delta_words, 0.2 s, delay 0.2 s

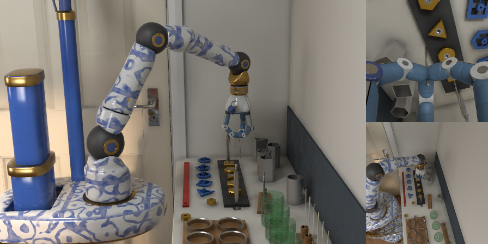R 174 557 1853, 0 100 -1, -63 1 78, 0, tips 0 -7 132, 6 4 133, -7 3 132. Base. Camera 720, -1 26 97, 100 3 0

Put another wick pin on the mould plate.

R left 25 down 32 away 65 cw 2t500504498i492495494m509498494 B500500500
